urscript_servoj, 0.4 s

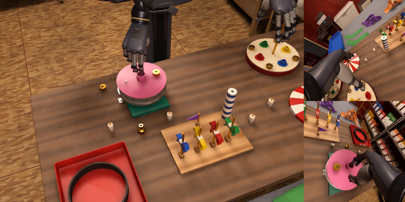R joints 124 60 -116 124 70 -89 98, 492 -297 133, -1 0 -100, 80 -60 -1, 38, tips 15 21 124, 24 74 125, 6 74 125, -10 41 65, -22 40 59. L joints 97 26 -66 88 63 -97 54, 613 99 248, 0 0 -100, -100 0 0, 96, tips 15 12 123, 21 -106 124, 4 -106 125, -13 -107 122, -28 -104 102. Torso joints 619. Base. Camera 1233 -533 833, -61 22 -76, 36 93 -2
servoj([2.1670, 1.0462, -2.0290, 2.1555, 1.2135, -1.5516, 1.7058]) # right
rq_move(155) # right
set_thumb([0.015, 0.021, 0.124]) # right
set_index([0.024, 0.074, 0.125]) # right
set_middle([0.006, 0.074, 0.125]) # right
set_ring([-0.010, 0.041, 0.065]) # right
set_little([-0.022, 0.040, 0.059]) # right
servoj([1.6870, 0.4564, -1.1575, 1.5330, 1.0928, -1.6969, 0.9464]) # left
rq_move(0) # left
set_thumb([0.015, 0.012, 0.123]) # left
set_index([0.021, -0.106, 0.124]) # left
set_middle([0.004, -0.106, 0.125]) # left
set_ring([-0.013, -0.107, 0.122]) # left
set_little([-0.028, -0.104, 0.102]) # left
set_torso([0.619])
set_base([0.000, 0.000, 0.0000])

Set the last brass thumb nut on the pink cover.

servoj([2.2453, 1.4274, -2.0810, 2.2237, 1.1617, -1.3627, 1.1519]) # right
rq_move(154) # right
set_little([-0.021, 0.040, 0.059]) # right
set_base([0.000, 0.000, 0.0002])
